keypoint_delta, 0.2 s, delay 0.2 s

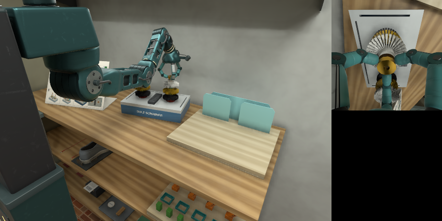R 29 356 1084, 0 100 -1, -76 0 -65, 34, tips 0 -25 135, 21 12 135, -22 13 135. Base. Camera 1366, 0 45 89, 100 0 0

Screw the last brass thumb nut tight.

R501501499496500498502499505t500504500i497498499m503498500 B500500500
